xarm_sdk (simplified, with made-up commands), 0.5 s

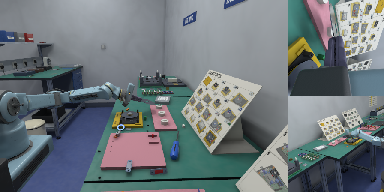R 449 -502 913, 9 -95 -30, 3 -30 95, 0. Base. Camera -508 -496 1219, 96 -3 -29, -3 -100 0
arm.set_servo_cartesian([448.8, -501.5, 912.6, 107.5, 0.2, 5.6])
arm.set_gripper_position(3)
base.move(0.0, 0.0, 0.0)

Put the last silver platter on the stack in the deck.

arm.set_servo_cartesian([388.2, -409.8, 892.0, 98.4, 0.3, 0.7])
arm.set_gripper_position(0)
